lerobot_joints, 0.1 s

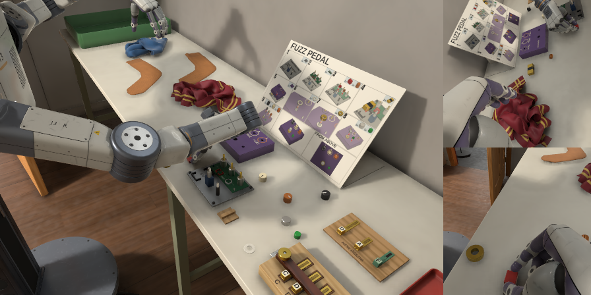R joints 69 11 -73 43 111 -98 -63, 535 -51 20, -50 -13 -86, -24 97 0, 5, tips 15 32 124, 16 61 125, 7 44 69, -10 40 61, -21 40 55. L joints 49 83 -25 108 106 -80 -20, 460 381 261, 0 0 -100, -71 71 0, 96, tips 15 12 123, 21 -106 124, 4 -106 125, -13 -107 122, -28 -104 102. Torso joints 642. Base. Camera 427 -817 627, 20 78 -60, 97 -24 1
{"right_j1.pos": 68.7, "right_j2.pos": 10.9, "right_j3.pos": -73.0, "right_j4.pos": 43.1, "right_j5.pos": 111.0, "right_j6.pos": -98.0, "right_j7.pos": -62.5, "right_grip.pos": 6, "right_thumb_x.pos": 15.0, "right_thumb_y.pos": 32.1, "right_thumb_z.pos": 124.0, "right_index_x.pos": 15.5, "right_index_y.pos": 61.3, "right_index_z.pos": 125.4, "right_middle_x.pos": 6.5, "right_middle_y.pos": 43.8, "right_middle_z.pos": 69.4, "right_ring_x.pos": -9.6, "right_ring_y.pos": 40.0, "right_ring_z.pos": 61.1, "right_little_x.pos": -21.0, "right_little_y.pos": 39.7, "right_little_z.pos": 54.8, "left_j1.pos": 48.9, "left_j2.pos": 82.7, "left_j3.pos": -24.9, "left_j4.pos": 108.1, "left_j5.pos": 106.1, "left_j6.pos": -79.6, "left_j7.pos": -20.0, "left_grip.pos": 100, "left_thumb_x.pos": 15.1, "left_thumb_y.pos": 12.0, "left_thumb_z.pos": 123.1, "left_index_x.pos": 21.1, "left_index_y.pos": -105.7, "left_index_z.pos": 124.2, "left_middle_x.pos": 4.0, "left_middle_y.pos": -106.2, "left_middle_z.pos": 125.3, "left_ring_x.pos": -12.5, "left_ring_y.pos": -106.9, "left_ring_z.pos": 121.5, "left_little_x.pos": -28.1, "left_little_y.pos": -104.4, "left_little_z.pos": 102.2, "t1.pos": 642.2, "forward.pos": 0.0, "left.pos": 0.0, "turn_left.pos": 0.0}

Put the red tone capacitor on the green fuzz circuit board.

{"right_j1.pos": 67.1, "right_j2.pos": 20.8, "right_j3.pos": -71.5, "right_j4.pos": 64.4, "right_j5.pos": 106.7, "right_j6.pos": -86.6, "right_j7.pos": -59.4, "right_grip.pos": 0, "right_thumb_x.pos": 16.0, "right_thumb_y.pos": 39.6, "right_thumb_z.pos": 122.1, "right_index_x.pos": 16.5, "right_index_y.pos": 53.8, "right_index_z.pos": 122.9, "right_middle_x.pos": 6.5, "right_middle_y.pos": 43.8, "right_middle_z.pos": 66.3, "right_ring_x.pos": -9.6, "right_ring_y.pos": 41.0, "right_ring_z.pos": 59.1, "right_little_x.pos": -20.9, "right_little_y.pos": 40.5, "right_little_z.pos": 53.2, "left_j1.pos": 48.9, "left_j2.pos": 82.8, "left_j3.pos": -24.8, "left_j4.pos": 108.1, "left_j5.pos": 106.2, "left_j6.pos": -79.6, "left_j7.pos": -20.0, "left_grip.pos": 100, "left_thumb_x.pos": 15.1, "left_thumb_y.pos": 12.0, "left_thumb_z.pos": 123.1, "left_index_x.pos": 21.1, "left_index_y.pos": -105.7, "left_index_z.pos": 124.2, "left_middle_x.pos": 4.0, "left_middle_y.pos": -106.2, "left_middle_z.pos": 125.3, "left_ring_x.pos": -12.5, "left_ring_y.pos": -106.9, "left_ring_z.pos": 121.6, "left_little_x.pos": -28.1, "left_little_y.pos": -104.4, "left_little_z.pos": 102.2, "t1.pos": 642.0, "forward.pos": -0.2, "left.pos": 0.0, "turn_left.pos": 0.0}
